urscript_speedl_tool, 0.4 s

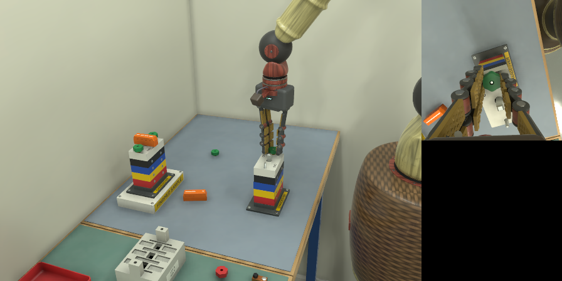R 147 552 1044, 0 100 1, 79 0 -62, 23. Camera 705, -2 45 89, 100 5 0

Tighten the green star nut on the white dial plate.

speedl(in_tool([0.000, -0.001, 0.000, 0.00, 0.00, 0.01]), a=5)
rq_move(182)
